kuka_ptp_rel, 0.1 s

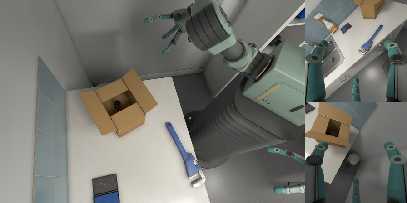R joints 133 23 56 143 49 125 92, 145 -570 346, 55 -52 -65, -67 -74 2, 142, tips 0 -82 147, 71 41 147, -71 41 147. L joints 83 39 -47 137 -124 96 -83, 404 37 338, 38 -66 -65, -87 -49 0, 142, tips 0 82 147, 71 -41 147, -71 -41 147. Torso joints 445. Camera 664 -339 909, -40 -15 -91, -54 84 10

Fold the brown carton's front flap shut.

R: GRIP(87.8)
R: SET_thumb({thumb_x 0.0, thumb_y 31.3, thumb_z 2.3})
R: SET_index({index_x -17.7, index_y -8.1, index_z 4.1})
R: SET_middle({middle_x 16.6, middle_y -9.6, middle_z 4.1})
L: PTP_REL {A1 0.02, A2 0.00, A3 0.01, A4 0.09, A5 -0.01, A6 0.02, A7 0.09}
